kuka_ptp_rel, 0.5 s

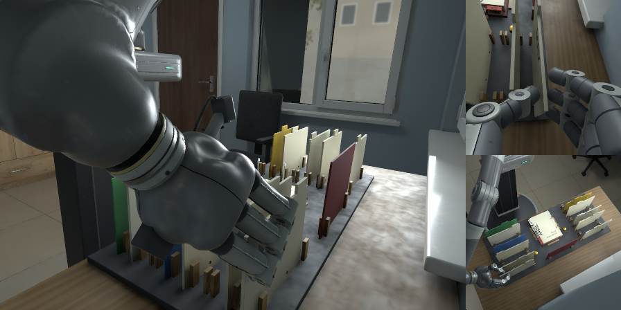R joints 29 86 -36 38 34 117 -95, 677 -291 146, 16 69 -71, 99 -10 12, 10, tips 0 -17 176, 30 15 178, 0 16 178, -30 15 178. Torso joints 887. Base. Camera 827 -574 342, -52 81 -27, 84 55 4

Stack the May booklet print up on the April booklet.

PTP_REL {A1 0.88, A2 1.12, A3 0.60, A4 -1.65, A5 -0.05, A6 1.28, A7 0.18}
GRIP(4.7)
SET_thumb({thumb_x 0.0, thumb_y 3.6, thumb_z -0.1})
SET_index({index_x 0.0, index_y -4.4, index_z 0.3})
SET_middle({middle_x 0.0, middle_y -4.9, middle_z 0.0})
SET_ring({ring_x 0.0, ring_y -3.7, ring_z -0.1})
